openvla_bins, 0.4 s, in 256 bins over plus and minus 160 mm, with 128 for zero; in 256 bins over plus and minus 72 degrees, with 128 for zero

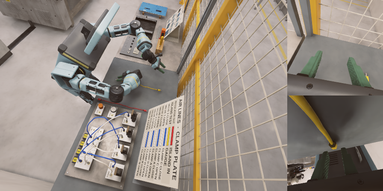R -231 -153 1272, -86 10 50, -21 82 -53, 27. L 181 -237 1253, 73 48 48, -20 83 -52, 57. Base. Camera 1062, 11 -51 -85

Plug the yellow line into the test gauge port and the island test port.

127 135 140 128 128 128 1 128 128 128 128 128 128 131 128 128 128
